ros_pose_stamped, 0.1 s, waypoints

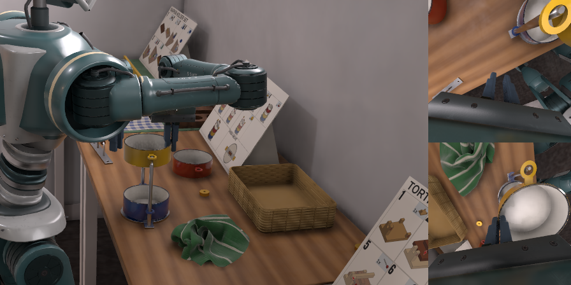R 362 -29 1037, 1 0 -100, -93 37 -1, 4. L 307 158 981, 1 0 -100, -87 -49 -1, 16. Base. Camera -531 -1379 1668, 57 74 -35, 81 -58 8
right_pose: {position: {x: 0.3616, y: -0.0287, z: 1.0368}, orientation: {x: -0.563, y: 0.826, z: -0.002, w: 0.006}}
right_gripper: {position: 0.0043}
left_pose: {position: {x: 0.3069, y: 0.1579, z: 0.9812}, orientation: {x: -0.864, y: 0.504, z: -0.002, w: 0.003}}
left_gripper: {position: 0.0164}
base: {forward: 0.0000, left: 0.0000, turn_left: 0.000}

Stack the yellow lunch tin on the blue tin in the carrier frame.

right_pose: {position: {x: 0.3610, y: -0.0292, z: 1.0238}, orientation: {x: -0.558, y: 0.830, z: 0.000, w: 0.008}}
right_gripper: {position: 0.0000}
left_pose: {position: {x: 0.3068, y: 0.1578, z: 0.9812}, orientation: {x: -0.863, y: 0.504, z: -0.002, w: 0.003}}
base: {forward: 0.0005, left: 0.0001, turn_left: 0.001}
